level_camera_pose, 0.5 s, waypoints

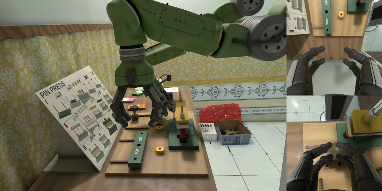R 81 364 881, 46 86 -22, -20 -14 -97, 8, tips 18 -12 147, 18 12 146, -18 12 147, -18 -12 146. L -30 224 504, 0 100 0, 99 0 -15, 49, tips 18 33 146, 18 -33 146, -18 -33 146, -18 33 146. Base. Camera 420, -3 31 95, 100 9 0
R520591470546586478480486403008t500500500i500500500m500500500r500500500 L493556376500600500599500485049t500500500i500500500m500500500r500500500 B500500500

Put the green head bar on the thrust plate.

R520593470546586478480486403008m500501500 L493556376500600500599500485050t500499500r500501500
